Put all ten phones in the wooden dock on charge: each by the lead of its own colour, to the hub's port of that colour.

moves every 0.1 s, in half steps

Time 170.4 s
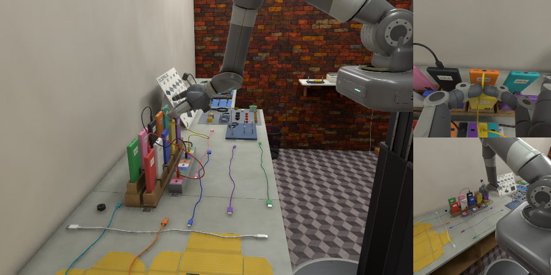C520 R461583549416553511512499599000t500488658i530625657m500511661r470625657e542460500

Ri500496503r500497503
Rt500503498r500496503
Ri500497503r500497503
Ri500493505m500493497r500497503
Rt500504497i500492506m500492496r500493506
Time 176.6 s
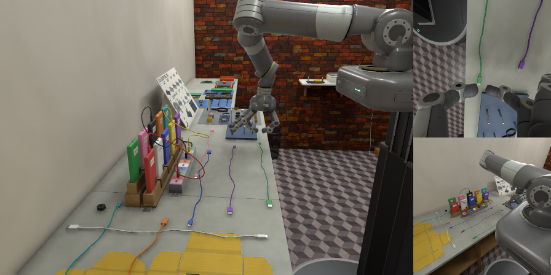C520 R556617589493600500400494507013t500480658i530622659m500517660r470625657e532495510

hold
hold
R498512496
R498528490
R499542487
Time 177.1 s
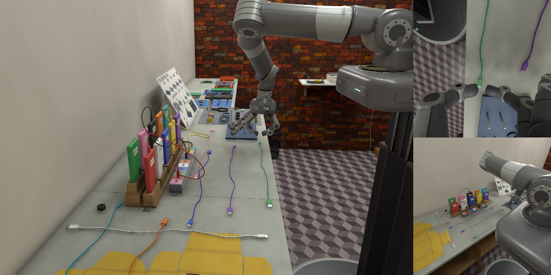C520 R556621588494600500400494507013t500480658i530622659m500517660r470625657e532497510

R501546487e497534497
R501540491
R500530496
R500520500
R500514500
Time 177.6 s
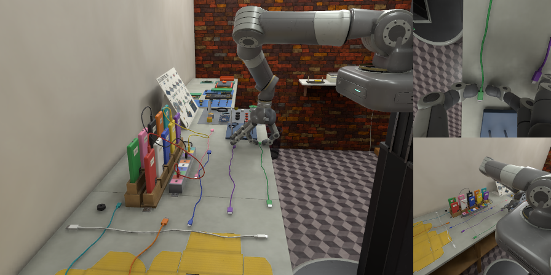C520 R556631586494600500400494507013t500480658i530622659m500517660r470625657e532504511

R500506500
Rt500500501
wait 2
Rt500504501i500502498m500495500
hold
Rm500495500
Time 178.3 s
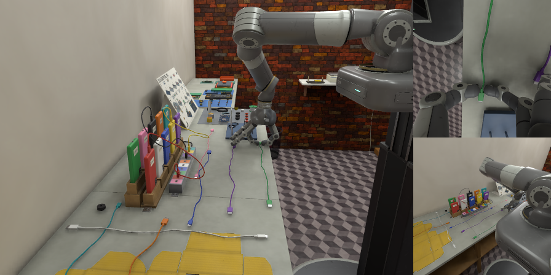C520 R556631586494600501400494507005t500484657i530622660m500513660r470625657e532504511

Rt500503501m500495500
Rt500503501m500495500
Rt500503501m500495500
Rt500503501m500495500
Rt500499501m500494500
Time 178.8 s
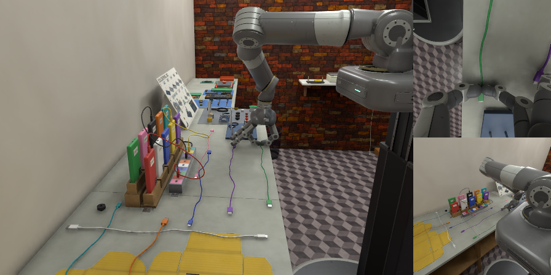C520 R556631586494600501400494507000t500487658i530621660m500508661r470625657e532504511

Rt500502499m500495497r500499501
Rt500503498i500501499m500494496r500497502
Ri500500499m500494496r500496503
Ri500499500r500497503
Rt500503499r500495504
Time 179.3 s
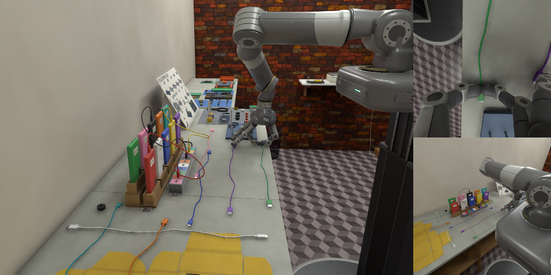C520 R556631586493600501400493507000t500487657i530619662m500507661r470622660e532504511

hold
hold
R500498500
R500490500
R500478500
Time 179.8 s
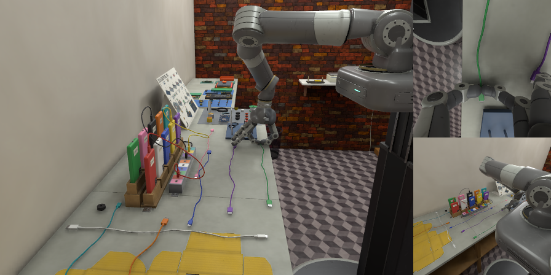C520 R556630586493600501401493507000t500487657i530616664m500507661r470617663e532503511

R500472500i500503497r500499501
R500476500t500504498i500503498m500493496r500496503
R500482500i500501499m500492495r500493505
R500488500t500505498i500499500r500492505
Ri500498501m500491495r500492505
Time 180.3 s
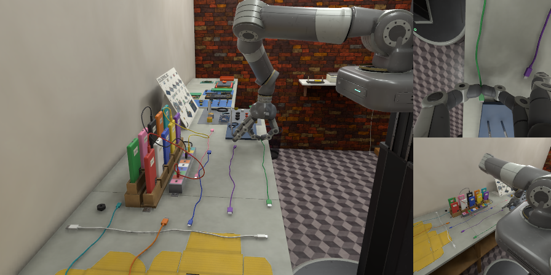C520 R556624586493600501400493507000t500487657i530611668m500507661r470610668e532499510

R500500500t500506497i500499501m500490494r500492505
Ri500501500r500492505
Ri500505496m500489493r500508495
Rt500506497i500505496r500513491
Ri500508494
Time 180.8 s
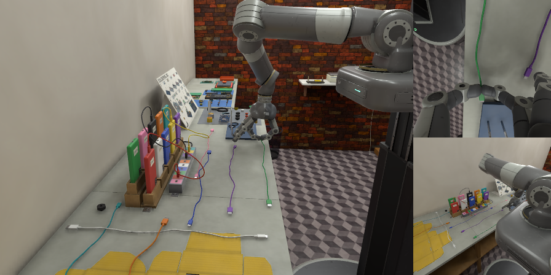C520 R556625586493600501400493507000t500487658i530613666m500507661r470613666e532499510

Ri500511492r500512491
Ri500510492r500510492
Ri500507494r500508493
Ri500504496r500505496
hold
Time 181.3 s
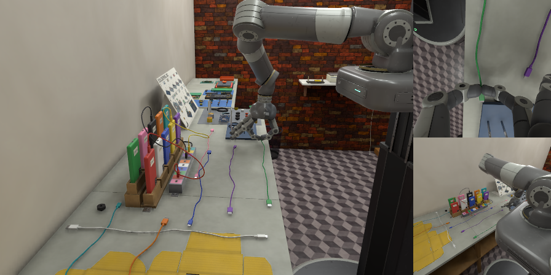C520 R556625586493600501400493507000t500487658i530624658m500507661r470626656e532499510

hold
hold
R498492496498502501500
R496484491496502500500e499488492
R489476474491506499500e500478489
